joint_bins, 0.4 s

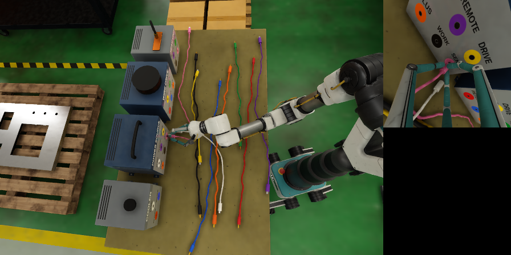R joints 8 10 -7 104 -13 -59 91, 675 -344 55, 80 -23 -56, 1 -92 38, 10, tips 0 -14 198, 5 2 196, -14 7 198. Torso joints 409. Base. Camera 541 16 1089, 2 -34 -94, -96 27 -12

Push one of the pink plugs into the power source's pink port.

130 128 128 126 129 128 128 0 128 128 128 128 128 128 128 128 128 128 128 128 128
